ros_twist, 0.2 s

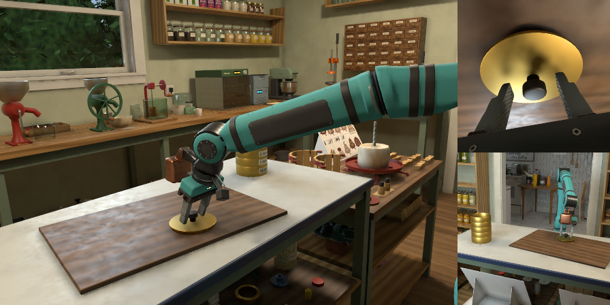R 682 236 902, 40 4 -91, -10 99 0, 53. Camera -49 770 1283, 72 -66 -23, -68 -73 -4

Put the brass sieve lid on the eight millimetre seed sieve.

twist: {linear: {x: -0.001, y: -0.002, z: 0.003}, angular: {x: 0.00, y: 0.00, z: 0.00}}
gripper: {position: 0.019}
